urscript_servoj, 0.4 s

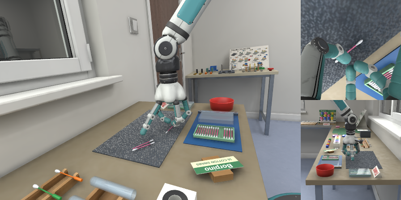R joints -26 38 103 0 39 -151, 540 230 20, 0 -1 -100, -100 6 0, 11, tips 0 -14 131, 112 -36 130, 8 10 131, -8 11 131, -111 -36 130. Torso joints 588. Base. Camera 300 669 246, 57 -78 -25, -82 -57 -11
servoj([-0.4479, 0.6665, 1.8042, -0.0053, 0.6721, -2.6271])
rq_move(238)
set_thumb([0.000, -0.014, 0.131])
set_index([0.112, -0.036, 0.130])
set_middle([0.008, 0.010, 0.131])
set_ring([-0.008, 0.011, 0.131])
set_little([-0.111, -0.036, 0.130])
set_torso([0.588])
set_base([0.000, 0.000, 0.0000])

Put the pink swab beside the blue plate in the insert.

servoj([-0.4446, 0.6952, 1.7859, -0.0016, 0.6531, -2.6202])
rq_move(234)
set_thumb([0.000, -0.014, 0.132])
set_index([0.113, -0.037, 0.129])
set_middle([0.009, 0.012, 0.133])
set_ring([-0.009, 0.011, 0.133])
set_little([-0.113, -0.037, 0.129])
set_base([0.000, 0.000, -0.0001])
